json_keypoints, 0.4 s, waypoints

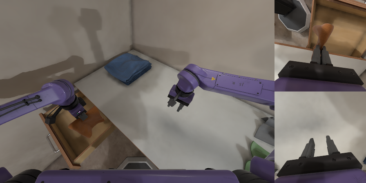R 397 -194 962, 0 1 -100, 56 83 0, 40. L 352 278 935, 0 0 -100, 64 77 -1, 8. Base. Head 0 52. Camera 126 0 1428, 62 0 -78, 0 -100 0
{"right": {"points": [397.3, -195.1, 1081.7, 380.4, -219.5, 961.5, 414.1, -169.4, 961.8]}, "left": {"points": [352.7, 278.5, 1055.0, 361.3, 288.9, 934.9, 343.2, 267.1, 935.1]}, "base": [0.0, 0.0, 0.000], "head": [-0.001, 0.901]}

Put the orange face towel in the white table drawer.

{"right": {"points": [397.2, -195.0, 1081.7, 380.3, -219.4, 961.6, 414.1, -169.3, 961.8]}, "left": {"points": [356.1, 282.7, 976.3, 363.4, 291.3, 856.2, 346.7, 272.7, 856.5]}, "head": [0.000, 0.901]}
